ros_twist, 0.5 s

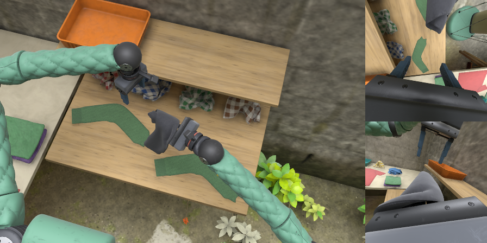R 629 -63 400, 36 93 0, 80 -31 51, 5. L 671 53 458, 0 0 -100, -93 36 0, 75. Base. Camera -19 -317 1705, 45 12 -89, 28 -96 1

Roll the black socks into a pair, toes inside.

right_twist: {linear: {x: -0.010, y: 0.010, z: -0.002}, angular: {x: 0.02, y: 0.04, z: 0.04}}
right_gripper: {position: 0.000}
left_twist: {linear: {x: 0.000, y: 0.000, z: 0.000}, angular: {x: 0.00, y: 0.00, z: 0.00}}
left_gripper: {position: 0.075}
cmd_vel: {linear: {x: 0.000, y: 0.000}, angular: {z: 0.000}}
